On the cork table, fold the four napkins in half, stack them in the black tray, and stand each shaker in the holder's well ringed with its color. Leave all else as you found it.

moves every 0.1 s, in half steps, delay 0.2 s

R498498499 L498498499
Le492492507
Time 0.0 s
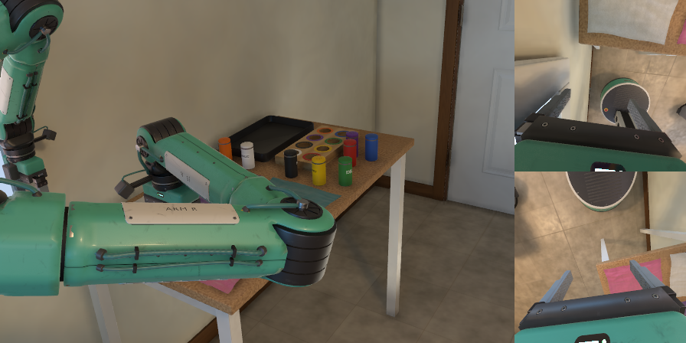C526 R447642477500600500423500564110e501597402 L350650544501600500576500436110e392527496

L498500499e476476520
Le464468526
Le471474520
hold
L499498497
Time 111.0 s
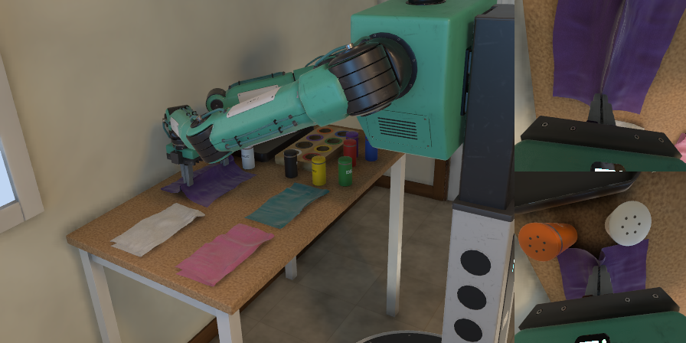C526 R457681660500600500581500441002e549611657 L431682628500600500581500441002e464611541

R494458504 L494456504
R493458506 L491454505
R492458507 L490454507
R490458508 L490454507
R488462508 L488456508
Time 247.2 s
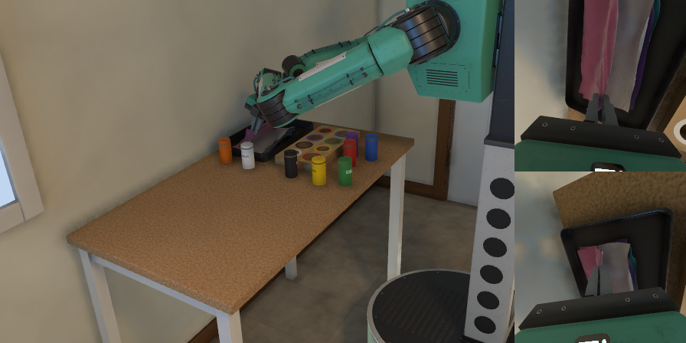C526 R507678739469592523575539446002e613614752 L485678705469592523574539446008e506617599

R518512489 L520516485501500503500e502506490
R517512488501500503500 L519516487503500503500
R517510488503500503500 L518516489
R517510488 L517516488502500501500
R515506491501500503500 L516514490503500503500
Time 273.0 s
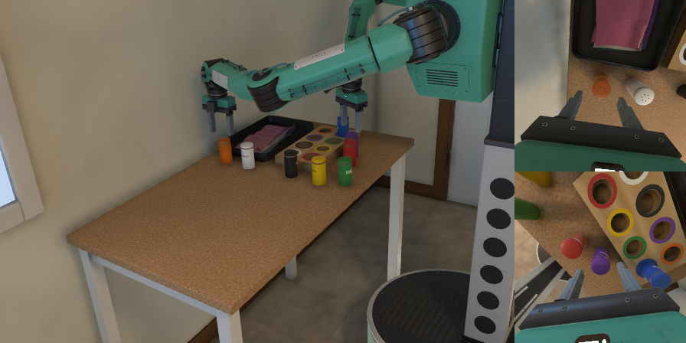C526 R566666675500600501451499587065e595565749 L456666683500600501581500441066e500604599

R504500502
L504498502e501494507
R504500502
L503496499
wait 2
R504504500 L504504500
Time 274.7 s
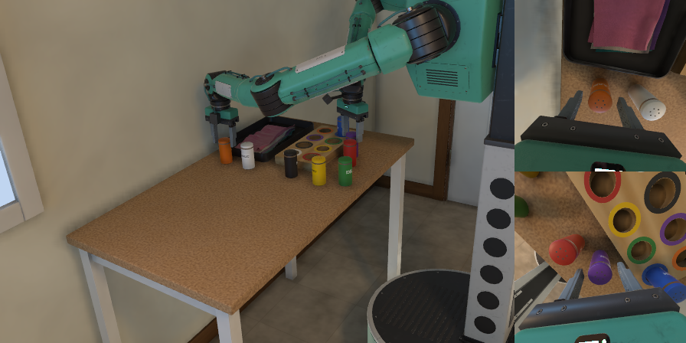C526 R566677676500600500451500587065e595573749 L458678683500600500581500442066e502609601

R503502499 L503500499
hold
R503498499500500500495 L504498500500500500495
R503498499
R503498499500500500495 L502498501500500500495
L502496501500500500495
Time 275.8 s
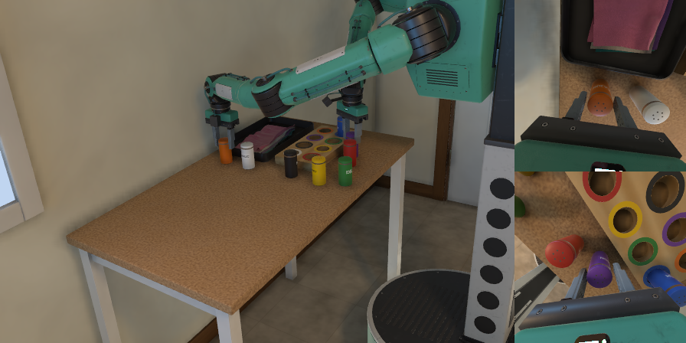C526 R566678676500600500451500587044e595574749 L458678683500600500581500442048e502609602

L503498499499500502495
R502498501500500500495 L503498499499500502495
hold
hold
L503498499500500500495
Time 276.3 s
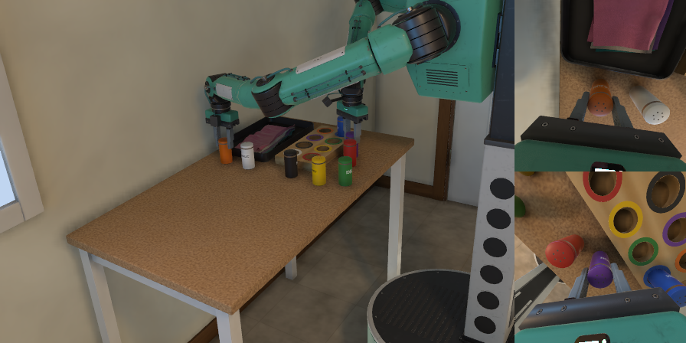C526 R566678676500600500451500587041e595574749 L458678683500600500581500442041e502609602

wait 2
R503488499
R502478501
R501464503
R501456503
R498456504e506464505
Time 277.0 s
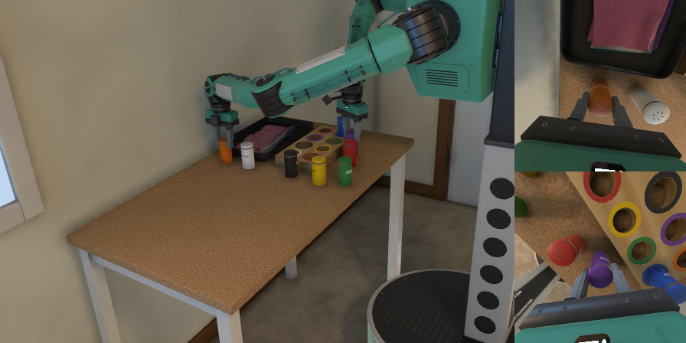C526 R566675676500600500451500587041e596571750 L458678683500600500581500442041e502609602

R499464508502502501500
R487474518
R474482532500500500500
R460488550
R447490564 L503498499500500500500
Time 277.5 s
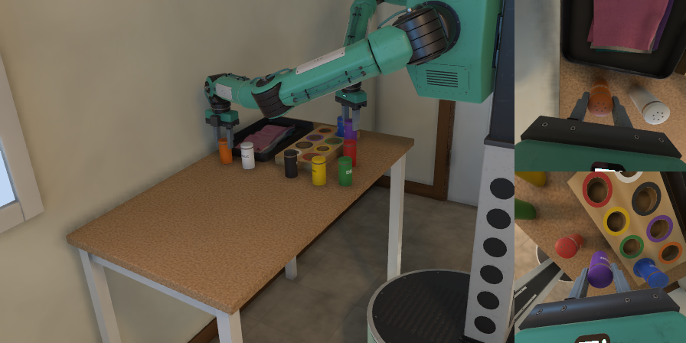C526 R564666679500600501452499588041e598564752 L458678683500600500581500442041e502609602

R442492566
R444494560e511498509
R449498554e505500504
R454500549
R458502545
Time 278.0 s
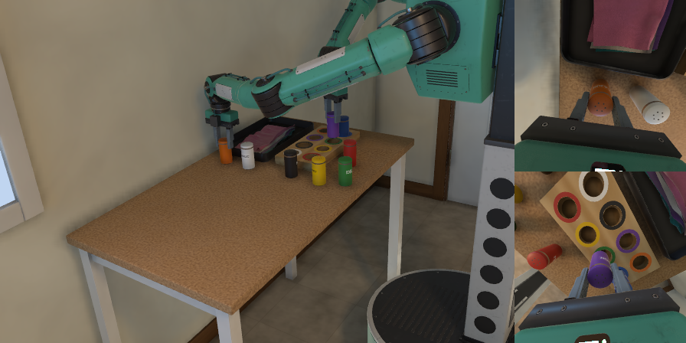C526 R548664696500600500452500587041e603563755 L458678683500600500581500442041e502609602

R462504540
R471504531
R480504520
R490504508
R497506501
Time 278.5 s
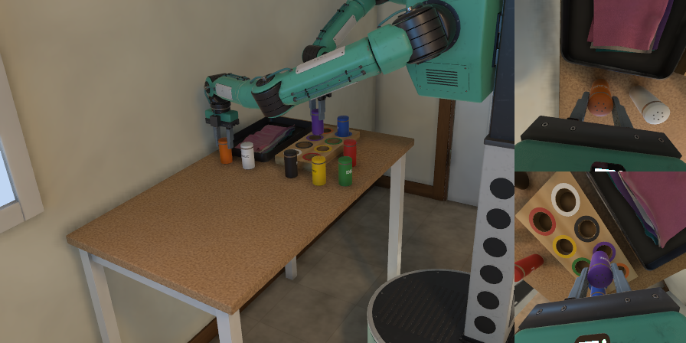C526 R539666705500600500452500588041e603566756 L458678683500600500581500442041e502609602

R503506499
R503504499
hold
hold
hold
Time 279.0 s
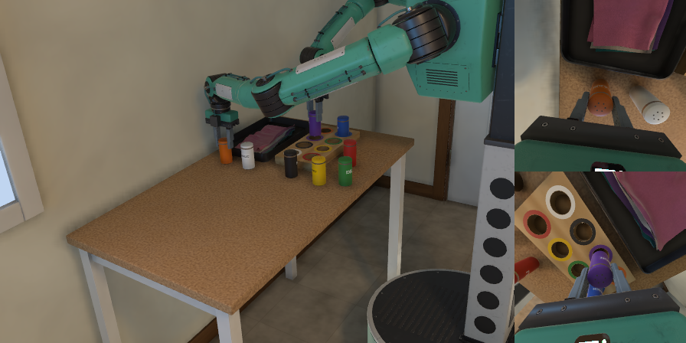C526 R538667706500600500452500587041e603567755 L458678683500600500581500442041e502609602

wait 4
R503500499
R502502501
R502504501
R502504501e494504495
R502506501e494504495
R500508500e494506495
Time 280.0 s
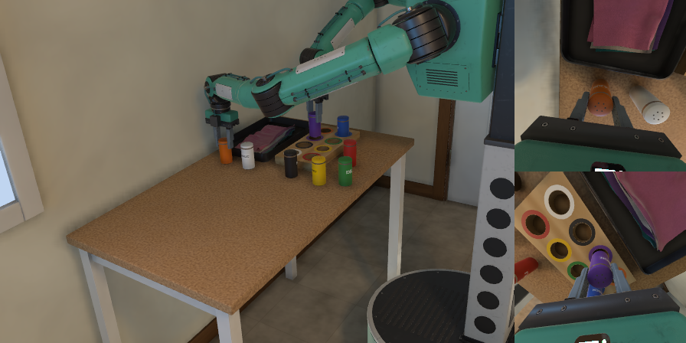C526 R538669706500600500452500588041e602567755 L458678683500600500581500442041e502609602

R503512499
R503512499
R503514499
R503514499
R502514501
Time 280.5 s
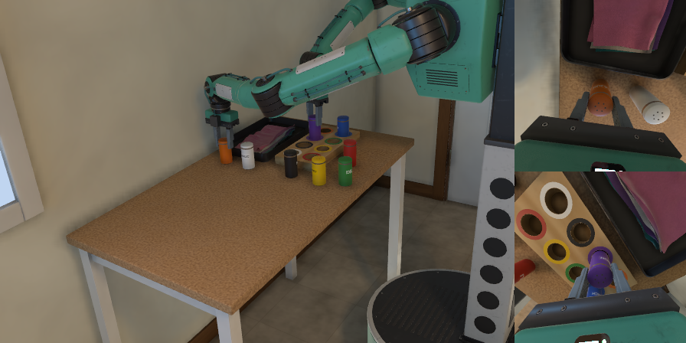C526 R538673706500600500452500587041e601569755 L458678683500600500581500442041e502609602

R502514501
R503512499
R503508499
hold
hold
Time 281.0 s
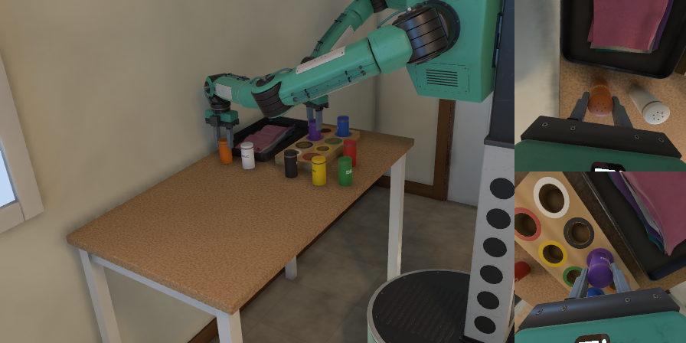C526 R538676706500600500452500587041e601572754 L458678683500600500581500442041e502609602

R502502501500500500520
hold
hold
R501498498
R501492498
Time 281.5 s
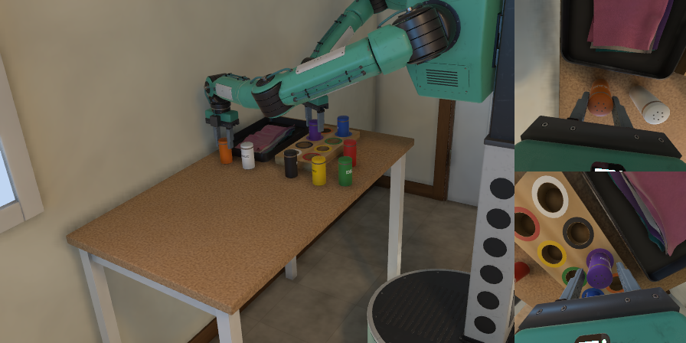C526 R538676706500600500452500587061e601572754 L458678683500600500581500442041e502609602

R503486499
R503474499
R503462499
R503452499
R503446499e505466502
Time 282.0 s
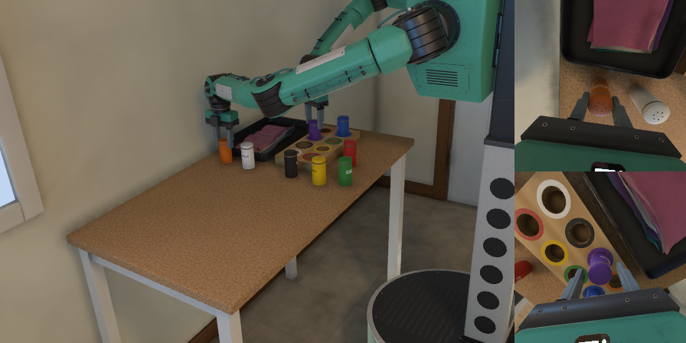C526 R538671706500600500452500587061e602569755 L458678683500600500581500442041e502609602

R503454499
hold
R503494499
hold
hold
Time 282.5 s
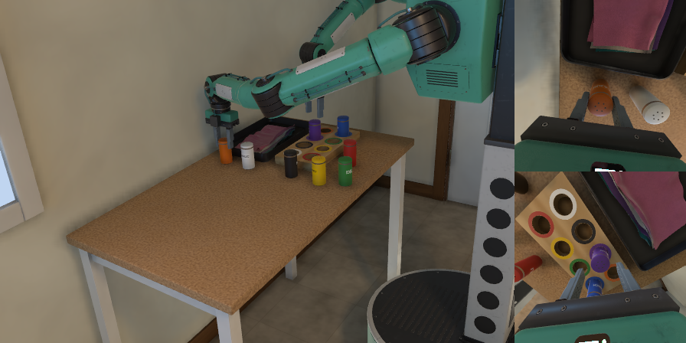C526 R538663706500600500452500587061e603564756 L458678683500600500581500442041e502609602

R508494506500512500500 L504488500
R519488515500524500500 L504478500
R533478528502530501500 L504464502
R545470538502530501500 L504454500
R552466545500528500500e555474534 L506448501e491474500
R558468550500528500500e563474535 L506450501
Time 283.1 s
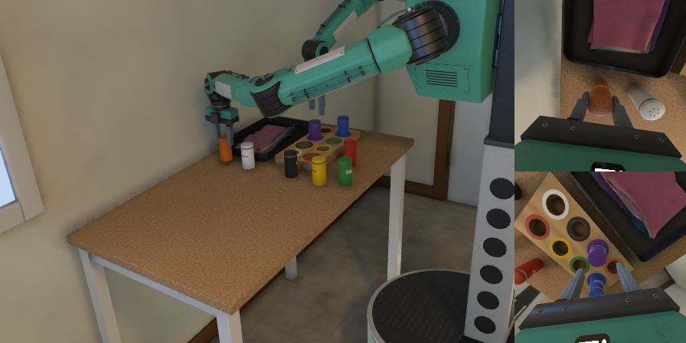C526 R543660710500600501467499594061e610560760 L458674684500600500581500442041e501607600

R558470550500528500500e568480535 L507458503
R558474550500530500500e566482530 L507466503
R562480548500532500500 L514476508
R565484547500534500500 L520484513
R573486548500534500500 L532488521
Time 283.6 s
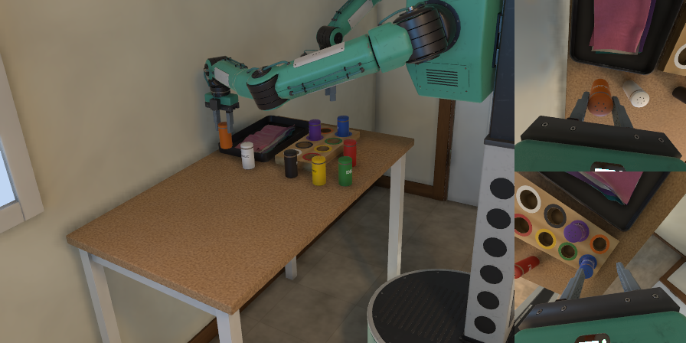C526 R557653723499600501494499600061e629554769 L459663684500600500581500441041e499603600

R578484550500534500500e590494525 L543490530
R586486552500534500500e601510524 L554490540
R590486554501534498500e611524521 L561490545
R593488553501536498500 L570492549
R591488552500536500500 L573492553
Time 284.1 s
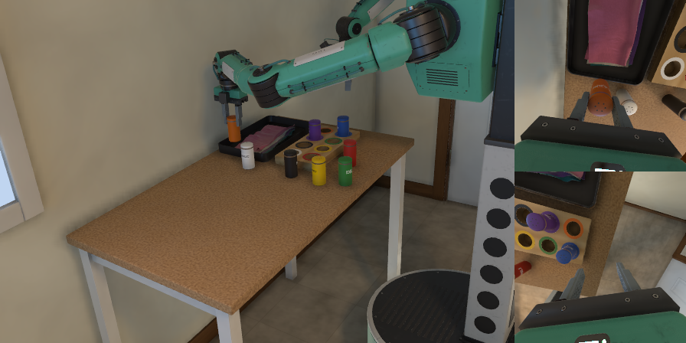C526 R577649737499600501525499597061e656555776 L470661693500600500581500442041e501603605

R588490548500534500500e622532498 L574494551
R586490547500534500500 L576496551
R580490541501534498500 L575496549502500501500
R571490536501536498500 L573494548e523500546
R561492530500536500500 L573498544e525500546
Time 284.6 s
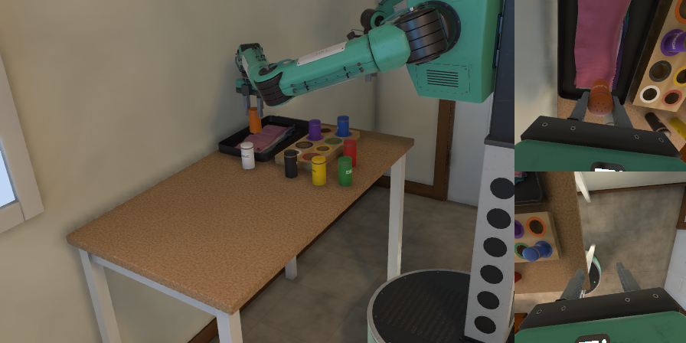C526 R603646752499600501558500582061e689562775 L491659708500600500581500441041e506606616

R550492525500536500500 L575500547e528502550
R536496516501534498500 L583504550e533506554
R522496510501532498500 L584502551
R509496504500520500500 L587504546
L584506538
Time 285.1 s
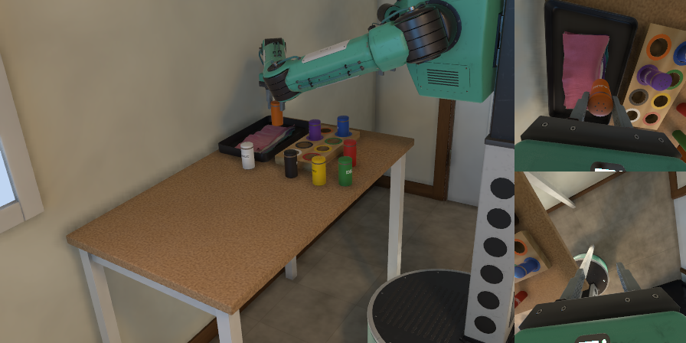C526 R614645758500600501579500561061e704566770 L510660721500600500581500441041e513606628

L576504526
L571504512
L568508495
L567510482
L570510472
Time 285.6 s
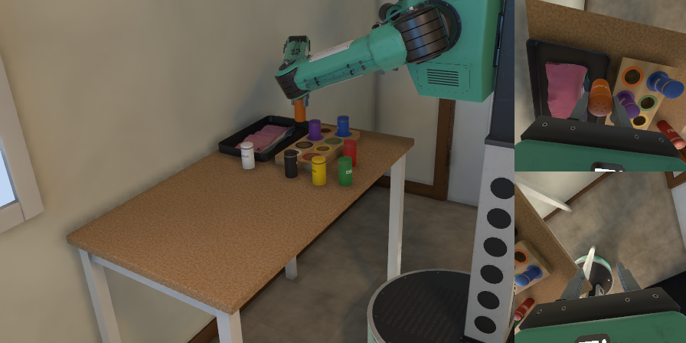C526 R615645759500600500583500556061e704566770 L531662729500600500581500442041e520610635

L569512469e505520489
L554514474
L538512480
L519512487
L507508494
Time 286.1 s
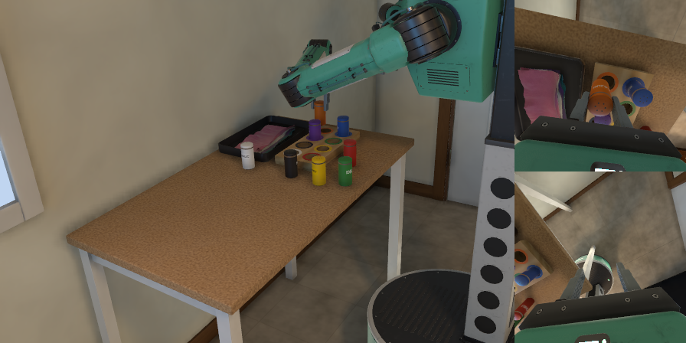C526 R615645759500600500582500557061e704566770 L548666722500600500581500441041e521616633

L501506498
L501504498
R502498496
hold
hold
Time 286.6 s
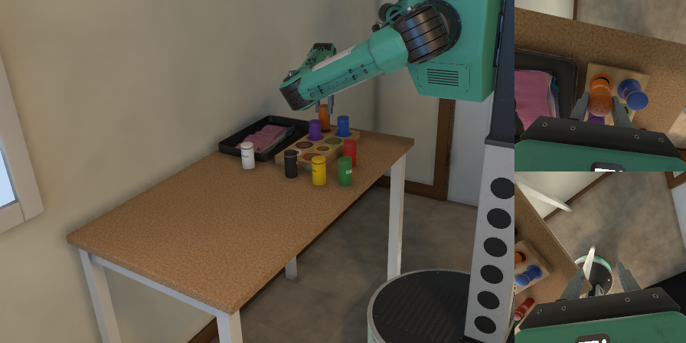C526 R615645759500600500582500557061e704566770 L549668722500600500581500441041e522617632

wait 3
R500496496 L498498495
L496498494
hold
R499498497
hold
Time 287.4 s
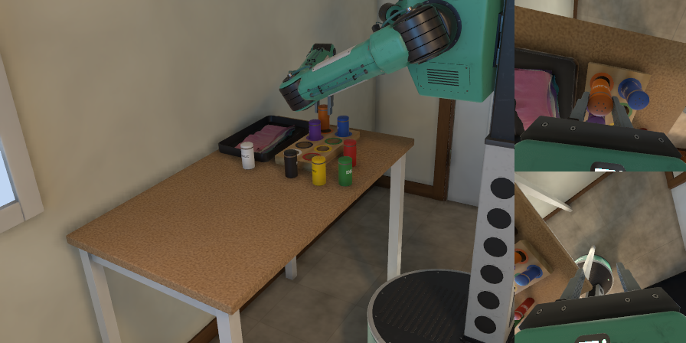C526 R615645758500600500582500557061e704566770 L548668721500600500581500441041e521617632

hold
L503498497
L505500498
L507504499
L505506498
L503508497
